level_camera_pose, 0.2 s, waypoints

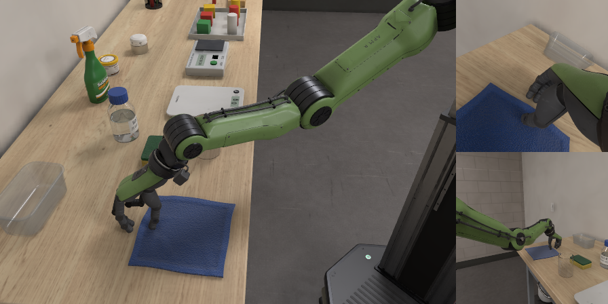R -186 634 530, 1 99 -16, -100 0 -2, 30, tips 16 24 125, 24 69 126, 6 69 125, -10 40 66. Camera 1551, 0 64 77, 100 1 0
R453659383501599484400500498030t500500500i500500500m500500500r500500500

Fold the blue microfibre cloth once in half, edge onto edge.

hold
